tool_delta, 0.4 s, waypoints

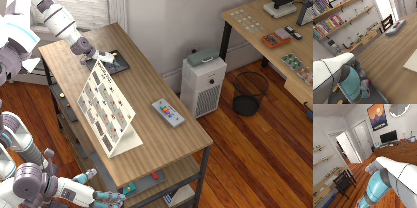R -138 1191 678, 60 58 55, 69 -4 -72, 119, tips 21 -14 152, 30 130 154, 6 130 155. L -229 1686 1716, 17 98 3, -97 18 -16, 3, tips 24 -41 133, 26 -75 136, 9 -54 92. Base. Camera 1702, 2 75 66, 100 -2 0

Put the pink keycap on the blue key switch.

R500500499t500500500 L500501506500500500498t500498500i500503500m500500501 B500500500
